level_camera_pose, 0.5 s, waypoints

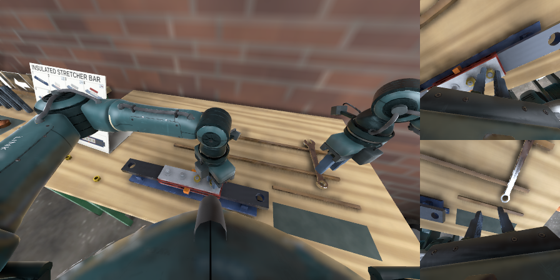R 330 336 220, 0 100 0, 97 0 25, 34. L 9 385 203, 0 100 0, 56 0 -83, 18. Base. Head 0 46. Camera 463, 0 72 70, 100 0 0
R583584305500600500597500525034 L502596301500600500556500417018 B500500500 E500500

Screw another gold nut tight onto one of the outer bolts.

R582584305 L502596301499600500454500411000
